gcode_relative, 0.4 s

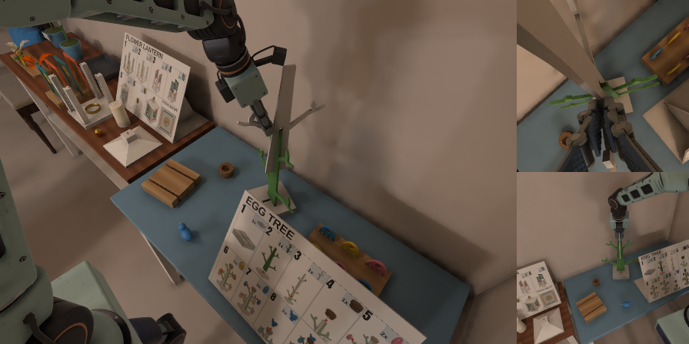R 557 125 343, 36 -13 -93, -37 -93 -1, 5. Base. Camera 189 -236 780, 45 47 -76, 73 -68 1

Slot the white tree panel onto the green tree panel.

G91 G1 X-2.8 Y2.8 Z-47.3 A-0.5 B-0.1 C0.5 S0.0
